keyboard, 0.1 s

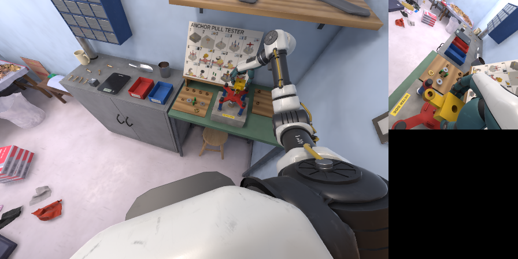R 231 474 564, 0 100 0, -94 0 34, 45, tips 16 16 124, 24 75 125, 6 75 125, -10 42 56, -22 41 51. Base. Camera 1537, 0 85 52, 100 0 0

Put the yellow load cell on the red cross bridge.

> x15
